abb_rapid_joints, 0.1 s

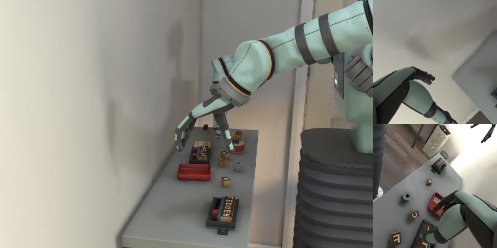R joints 68 43 -61 106 102 -81 10, 429 -39 113, 0 -18 -98, 10 98 -18, 29, tips 13 10 104, 13 68 105, 6 36 62. L joints 44 123 -53 122 104 -37 36, 401 449 233, 0 0 -100, -100 0 0, 81, tips 13 10 103, 18 -89 104, 3 -90 105. Torso joints 269. Base. Camera 283 1227 513, 19 -94 -28, -98 -20 0
T_ROB_R: MoveAbsJ [67.8,43.1,-61.4,105.9,102.0,-80.5,10.2], vmax, fine, tool0;
T_ROB_R: g_MoveTo 29.4;
T_ROB_R: Set_thumb [12.6,10.4,104.4];
T_ROB_R: Set_index [13.0,68.5,105.1];
T_ROB_R: Set_middle [5.6,36.4,61.8];
T_ROB_L: MoveAbsJ [44.5,123.5,-53.4,122.0,103.9,-37.2,36.3], vmax, fine, tool0;
T_ROB_L: g_MoveTo 80.6;
T_ROB_L: Set_thumb [12.7,10.3,103.3];
T_ROB_L: Set_index [17.8,-89.0,104.3];
T_ROB_L: Set_middle [3.4,-89.5,105.2];
Set_torso [268.9];
Set_base [0.0,0.0,0.0];

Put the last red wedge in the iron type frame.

T_ROB_R: MoveAbsJ [63.1,52.1,-57.4,106.9,105.4,-78.2,2.4], vmax, fine, tool0;
T_ROB_R: g_MoveTo 29.7;
T_ROB_R: Set_thumb [12.7,10.8,104.4];
T_ROB_R: Set_index [13.0,68.0,105.1];
T_ROB_R: Set_middle [5.6,36.4,61.9];
T_ROB_L: MoveAbsJ [44.5,123.5,-53.4,121.9,103.9,-37.2,36.3], vmax, fine, tool0;
Set_base [0.0,-0.1,0.0];
